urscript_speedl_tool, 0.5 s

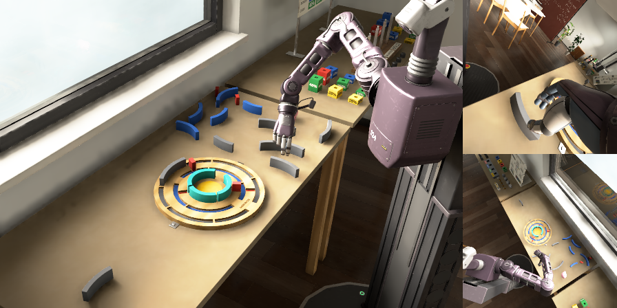R 214 964 1446, 0 100 0, -20 0 -98, 29, tips 12 19 105, 20 60 106, 5 60 105, -9 33 56, -18 33 50. Base. Camera 1847, 2 56 82, 100 -3 0

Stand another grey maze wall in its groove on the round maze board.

speedl(in_tool([-0.036, -0.187, 0.036, 0.00, 0.00, 0.09]), a=5)
rq_move(162)
set_thumb([0.000, 0.000, 0.000])
set_index([0.000, 0.000, 0.000])
set_middle([0.000, 0.000, 0.000])
set_ring([0.000, 0.000, 0.000])
set_little([0.000, 0.000, 0.000])
set_base([0.000, 0.000, 0.000])
